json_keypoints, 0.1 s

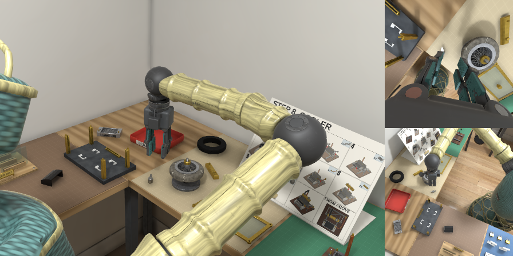R 708 -121 130, 1 0 -100, -6 -100 0, 35. Camera -397 -453 820, 87 18 -47, 23 -97 6
{"arm": {"points": [707.2, -120.6, 250.0, 709.8, -92.9, 130.0, 706.6, -148.1, 130.0]}}

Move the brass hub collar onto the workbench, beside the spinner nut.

{"arm": {"points": [717.4, -155.6, 258.7, 730.8, -129.6, 138.8, 704.0, -181.4, 138.7]}}
